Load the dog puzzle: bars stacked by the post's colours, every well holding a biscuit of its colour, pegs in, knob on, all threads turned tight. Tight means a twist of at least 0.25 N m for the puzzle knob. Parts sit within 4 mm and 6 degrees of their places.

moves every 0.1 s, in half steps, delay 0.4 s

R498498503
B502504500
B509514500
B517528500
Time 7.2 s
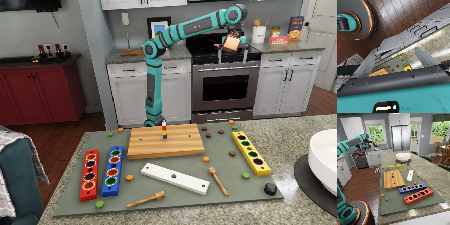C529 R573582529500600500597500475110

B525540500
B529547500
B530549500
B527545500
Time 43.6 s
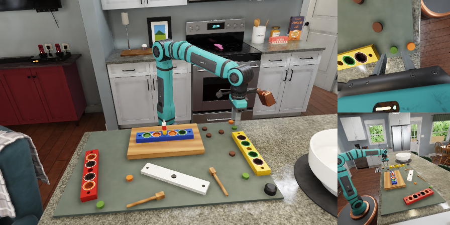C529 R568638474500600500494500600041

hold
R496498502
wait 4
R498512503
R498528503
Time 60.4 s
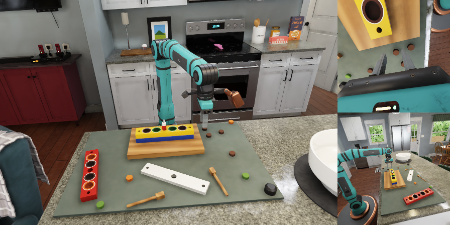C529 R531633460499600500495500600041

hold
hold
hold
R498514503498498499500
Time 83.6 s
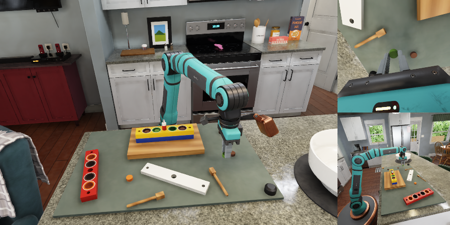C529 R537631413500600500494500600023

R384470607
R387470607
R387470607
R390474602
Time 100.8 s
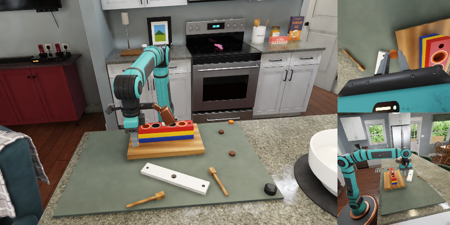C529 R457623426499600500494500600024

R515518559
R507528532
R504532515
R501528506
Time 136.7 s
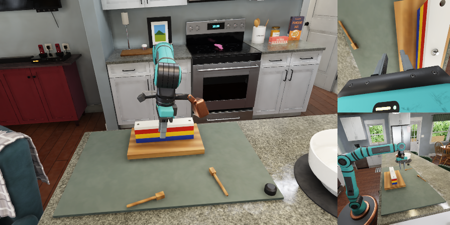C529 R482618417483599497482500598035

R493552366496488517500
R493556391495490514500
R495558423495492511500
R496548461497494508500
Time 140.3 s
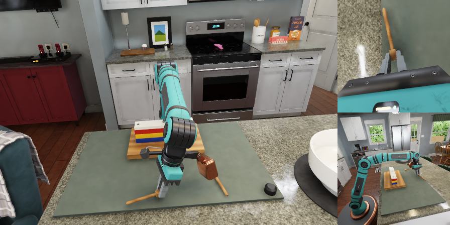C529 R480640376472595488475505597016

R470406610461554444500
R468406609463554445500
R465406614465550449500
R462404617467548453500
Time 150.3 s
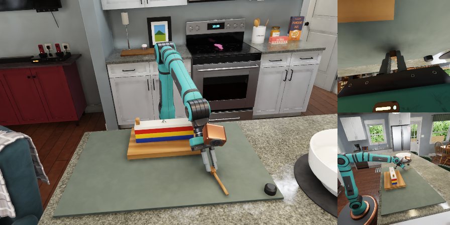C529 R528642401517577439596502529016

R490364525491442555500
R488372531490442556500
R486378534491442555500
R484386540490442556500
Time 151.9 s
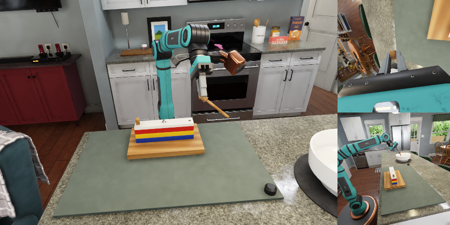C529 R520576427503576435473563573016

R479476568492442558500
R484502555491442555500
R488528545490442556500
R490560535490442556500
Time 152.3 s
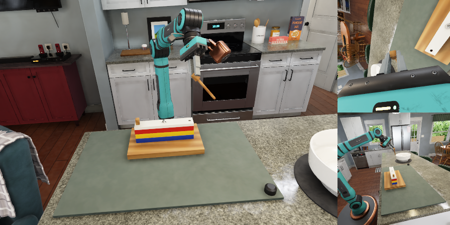C529 R515564442502573432437554557016

R492588529493442556500
R495610521492446553500
R497618515494452547500
R499606512495464535500
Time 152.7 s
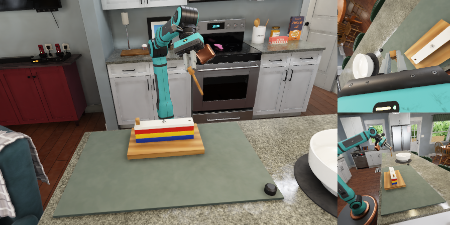C529 R512565451502570429411533530016

R500586507497476522500
R499556504499486512500
R501534503
hold
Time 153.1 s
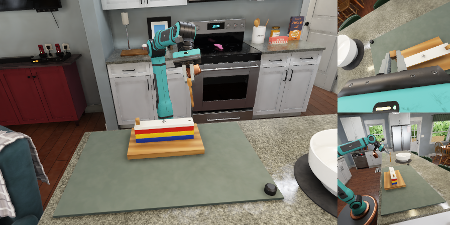C529 R511581453503568426400507502016

hold
hold
hold
R501508503499500502500
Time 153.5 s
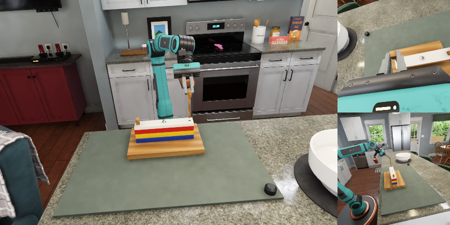C529 R511590454504567426400500494016

R501518503
R501526503
R501530503
R501534503
R501540503
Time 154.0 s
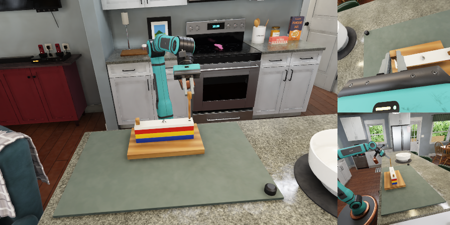C529 R511591454504567426400500494016

R501544503
R501546503
R501548503
R501550503
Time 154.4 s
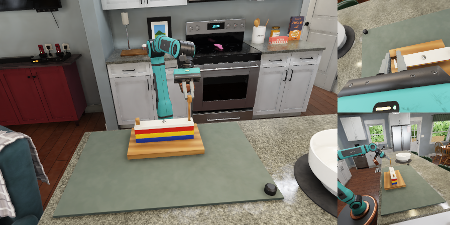C529 R511596454504567426400499494016

R501550503
R501548503
R501548503
R501548503
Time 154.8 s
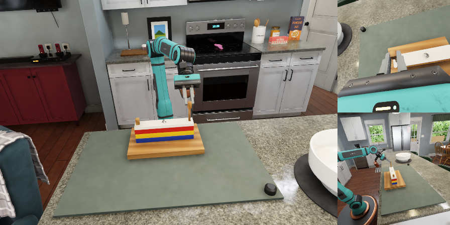C529 R511604454504567426400499494016

R501544503
R501538503
R501524503
hold
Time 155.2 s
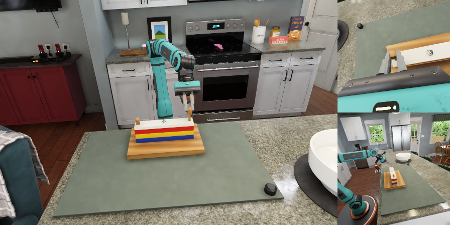C529 R511611454504567426400499494016

hold
hold
R499500502502500501519
hold
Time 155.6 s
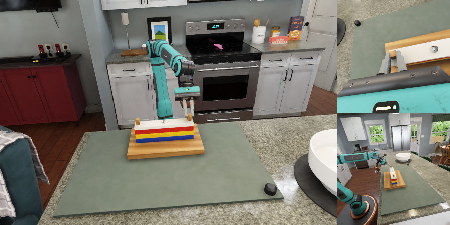C529 R511617454504567426400499494016

hold
hold
R501492503
R501470503
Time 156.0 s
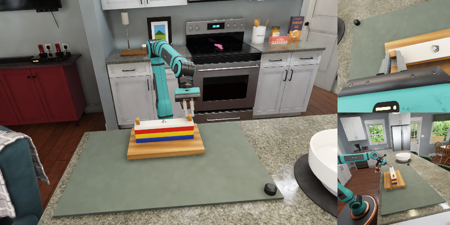C529 R511617454504567426400499494027

R503442499501500498500
R517420483514504497500
R535416461527508497500
R556442429536510498500
R576478404536510498522
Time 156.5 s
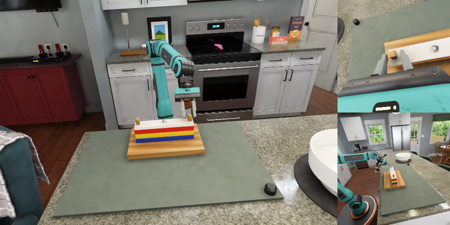C529 R511616454504568426400499494035

R586512390534510497500
R593534384531510497500
R594544385531510497500
R593546384531510497500
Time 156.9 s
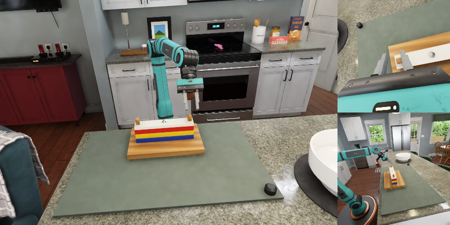C529 R516605448502576436400501497035

R593548384531510497500
R593548384531510497500
R593548384531510497500
R593546384531510497500
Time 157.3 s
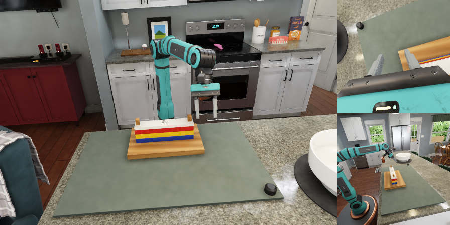C529 R530609430500587450400502503057

R593546384531510497500
R593546384532510496500
R591546386532510496500
R590546387531508497500
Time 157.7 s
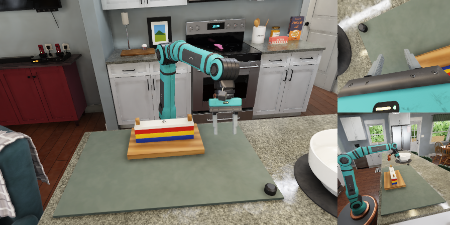C529 R544617412499594465400502509057

R587548392529508496500
R578552401527508497500
R557556428522508496500
R535556456517506497500
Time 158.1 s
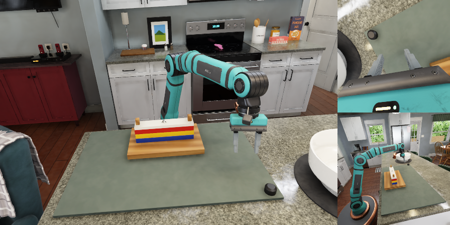C529 R559624394499598482401501515057

R517540483
R506520495506502499500
hold
hold
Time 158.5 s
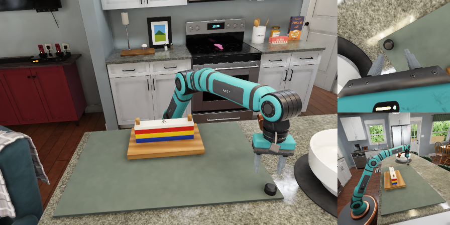C529 R571633380500600497402500519057

hold
hold
R499512502
R501528503
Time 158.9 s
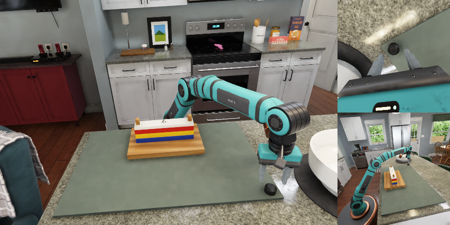C529 R572636378500600500402500520057

R501542503
R501546503
R499542504
R498534503
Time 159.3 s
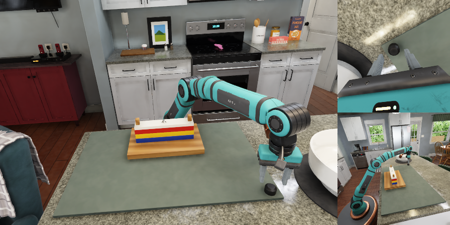C529 R572638378500600500402500521057

R498522503
hold
hold
R499498502500500500476
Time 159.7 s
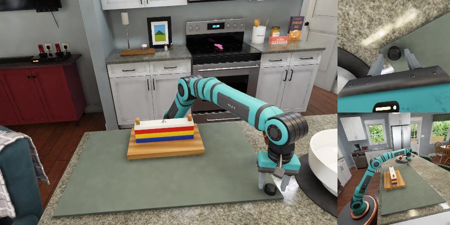C529 R572645378500600500402500521057

hold
hold
hold
hold
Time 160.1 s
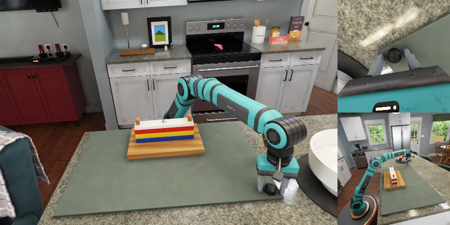C529 R572647378500600500402500521057

hold
hold
hold
R498496503500500500495
hold
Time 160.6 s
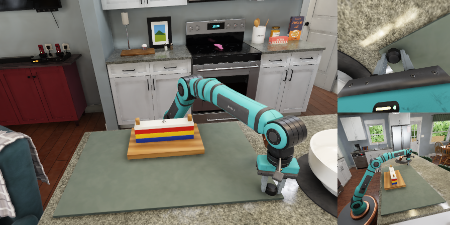C529 R572647378500600501402500521037

hold
R498496503
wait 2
R495470507
R486444513
R463422533
R435418555
R410428577
R395442592
R387452599
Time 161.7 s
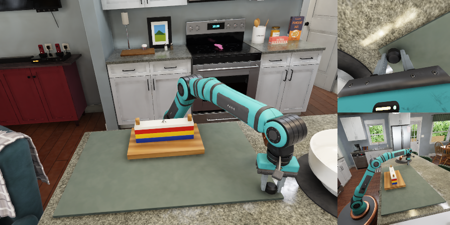C529 R571643379500600501402500521037

R383458602
R383460602
R380460602
R380460602
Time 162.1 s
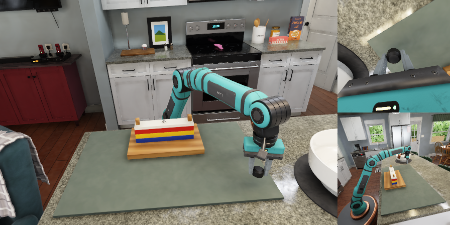C529 R559633389500600500402500520037

R380460602499500502500
R380460602
R380460602
R380460602
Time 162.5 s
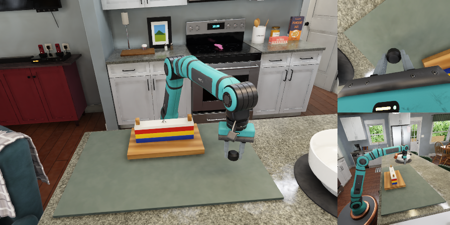C529 R541627404500600500402500520037

R380460602
R383460602
R383460602
R380460602
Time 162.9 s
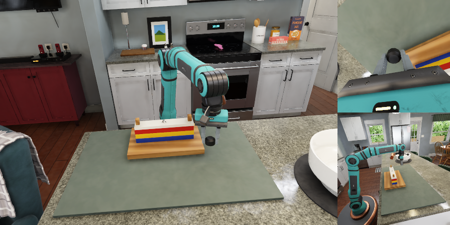C529 R523622419500600500402500520037

R382460600
R386466598
R396476591
R419500571
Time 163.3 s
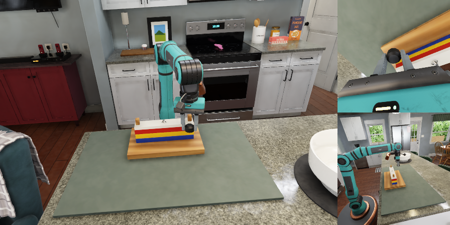C529 R505616434500600499402500520037

R448522547
R473528525
R489524512
hold
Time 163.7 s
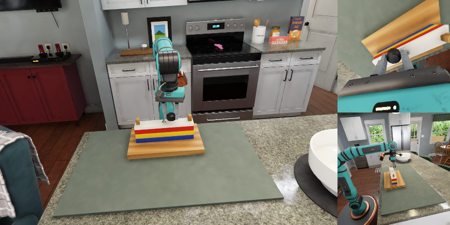C529 R488611448500600499402500520037

hold
hold
R499498502
hold
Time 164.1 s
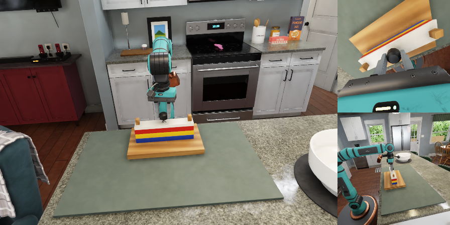C529 R483615452500600500402500520037

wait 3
R502498501
hold
hold
R502500501
R502504501
R502506501
R499510502
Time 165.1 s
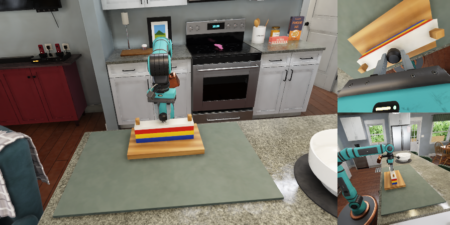C529 R483616452500600500402500520037

R499512502
R499514502
R501514503
R501512503
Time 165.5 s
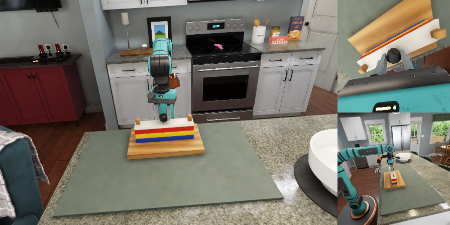C529 R483617452500600500402500520037

hold
R501498503
hold
hold
